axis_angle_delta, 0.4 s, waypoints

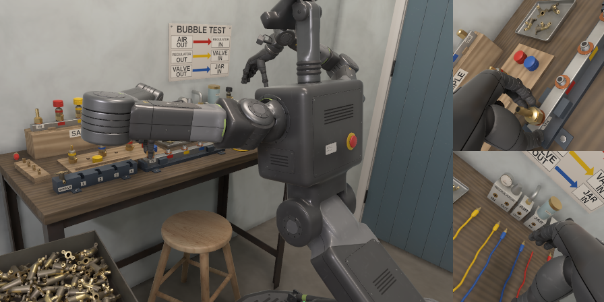R 452 -222 235, 0 0 -100, 100 0 0, 96, tips 15 -12 123, 21 106 124, 4 106 125, -13 107 122, -28 104 102. L 443 260 56, 0 -1 -100, -90 43 0, 36, tips 15 -21 125, 23 -72 126, 6 -73 125, -10 -40 66, -22 -40 59. Base. Camera -509 857 479, 67 -66 -35, -69 -73 6

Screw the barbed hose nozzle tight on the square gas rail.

right rotation: 0.34 -0.94 -0.07 0.1
left position: 3.9 -0.9 0.0; rotation: -0.45 -0.05 0.89 0.3; gripper: 4.2; thumb: 0.0 0.3 0.0; index: 0.0 -0.4 0.0; middle: 0.0 -0.4 0.0; ring: 0.0 0.0 0.0; little: 0.0 0.0 0.0
base: 0.0 0.0 0.0
